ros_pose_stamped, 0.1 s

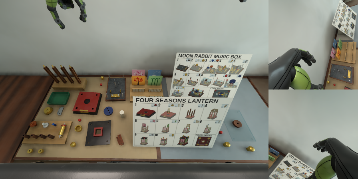R 530 -290 571, -1 0 -100, 100 0 -1, 96, tips 15 -12 123, 21 106 124, 4 106 125, -13 107 122, -28 104 102. L 520 214 489, -1 -1 -100, -68 73 0, 61, tips 15 -8 124, 24 -84 126, 6 -84 125, -10 -40 66, -21 -39 60. Base. Head 0 55. Camera 96 0 682, 57 0 -82, 0 -100 0
right_pose: {position: {x: 0.5299, y: -0.2895, z: 0.5715}, orientation: {x: -0.707, y: -0.708, z: 0.002, w: 0.002}}
right_gripper: {position: 0.0960}
right_thumb: {thumb_x: 0.0150, thumb_y: -0.0121, thumb_z: 0.1231}
right_index: {index_x: 0.0211, index_y: 0.1057, index_z: 0.1242}
right_middle: {middle_x: 0.0040, middle_y: 0.1064, middle_z: 0.1253}
right_ring: {ring_x: -0.0125, ring_y: 0.1067, ring_z: 0.1216}
right_little: {little_x: -0.0281, little_y: 0.1044, little_z: 0.1022}
left_pose: {position: {x: 0.5204, y: 0.2144, z: 0.4894}, orientation: {x: 0.368, y: -0.930, z: 0.004, w: 0.009}}
left_gripper: {position: 0.0606}
left_thumb: {thumb_x: 0.0152, thumb_y: -0.0082, thumb_z: 0.1244}
left_index: {index_x: 0.0238, index_y: -0.0838, index_z: 0.1256}
left_middle: {middle_x: 0.0059, middle_y: -0.0837, middle_z: 0.1253}
left_ring: {ring_x: -0.0097, ring_y: -0.0403, ring_z: 0.0661}
left_little: {little_x: -0.0210, little_y: -0.0389, little_z: 0.0597}
base: {forward: 0.0000, left: 0.0000, turn_left: 0.000}
head: {pan: 0.001, tilt: 0.960}

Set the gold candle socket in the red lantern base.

right_pose: {position: {x: 0.5298, y: -0.2896, z: 0.5716}, orientation: {x: -0.707, y: -0.708, z: 0.002, w: 0.002}}
right_thumb: {thumb_x: 0.0149, thumb_y: -0.0120, thumb_z: 0.1231}
right_index: {index_x: 0.0211, index_y: 0.1056, index_z: 0.1243}
right_middle: {middle_x: 0.0039, middle_y: 0.1063, middle_z: 0.1253}
right_ring: {ring_x: -0.0126, ring_y: 0.1067, ring_z: 0.1216}
left_pose: {position: {x: 0.5066, y: 0.2201, z: 0.4667}, orientation: {x: 0.299, y: -0.954, z: 0.005, w: 0.015}}
left_gripper: {position: 0.0439}
left_thumb: {thumb_x: 0.0152, thumb_y: -0.0180, thumb_z: 0.1239}
left_index: {index_x: 0.0233, index_y: -0.0797, index_z: 0.1251}
left_middle: {middle_x: 0.0059, middle_y: -0.0797, middle_z: 0.1248}
left_ring: {ring_x: -0.0097, ring_y: -0.0403, ring_z: 0.0651}
left_little: {little_x: -0.0209, little_y: -0.0389, little_z: 0.0586}
base: {forward: 0.0001, left: 0.0000, turn_left: 0.000}
head: {pan: -0.002, tilt: 0.958}
